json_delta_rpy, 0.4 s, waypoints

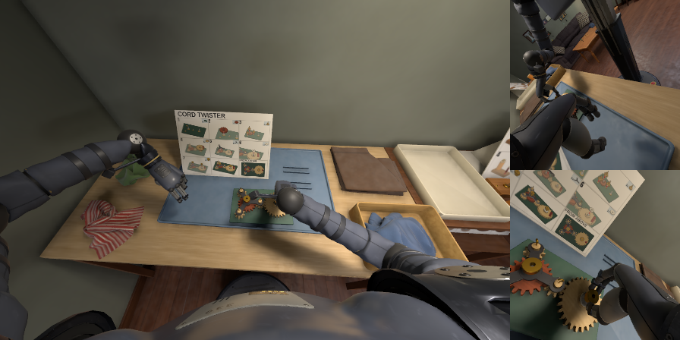R 433 -139 76, 0 0 -100, 97 -24 0, 20, tips 14 30 124, 24 65 125, 6 64 124, -10 43 56, -22 42 51. L 460 240 145, 0 0 -100, 64 77 0, 38, tips 15 -21 124, 24 -73 126, 6 -74 125, -10 -41 66, -21 -39 60. Camera 124 -8 692, 60 -7 -79, -12 -99 0

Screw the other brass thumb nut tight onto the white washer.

{"right": {"position": {"x": 0.1, "y": 0.0, "z": 0.9}, "rotation": {"roll": -0.1, "pitch": 0.0, "yaw": 2.5}, "grip": 0.21, "thumb": {"thumb_x": 0.0, "thumb_y": -1.0, "thumb_z": 0.0}, "index": {"index_x": 0.0, "index_y": 1.2, "index_z": 0.1}, "middle": {"middle_x": 0.0, "middle_y": 1.1, "middle_z": 0.1}, "ring": {"ring_x": -0.5, "ring_y": -0.4, "ring_z": 0.5}, "little": {"little_x": 0.7, "little_y": -0.8, "little_z": 0.7}}, "left": {"position": {"x": 0.0, "y": -0.3, "z": 0.0}, "grip": 0.40, "thumb": {"thumb_x": 0.4, "thumb_y": -0.4, "thumb_z": 0.0}, "index": {"index_x": -0.4, "index_y": -0.4, "index_z": -0.8}, "middle": {"middle_x": 0.0, "middle_y": 0.1, "middle_z": 0.0}, "ring": {"ring_x": 0.0, "ring_y": 0.0, "ring_z": -0.5}, "little": {"little_x": -0.6, "little_y": -0.1, "little_z": -0.5}}}
